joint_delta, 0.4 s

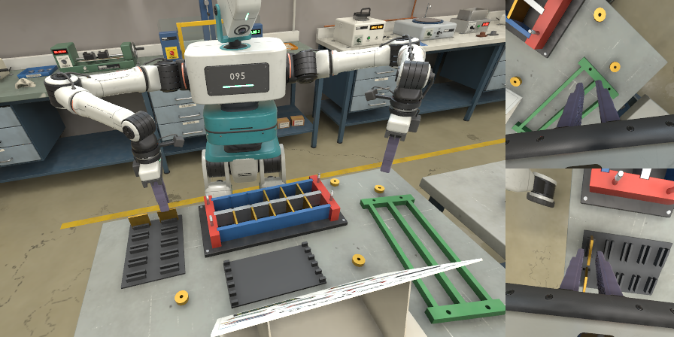R joints 101 57 -106 116 -87 81 -42, 407 -248 900, 0 1 -100, 98 17 0, 23. L joints 126 75 -118 105 100 -94 85, 409 410 983, 0 0 -100, -84 55 0, 23. Torso joints 344. Base. Camera 1039 -2 1464, -81 3 -59, 7 100 -4

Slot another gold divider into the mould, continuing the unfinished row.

R497497499497496499500500 B500500500
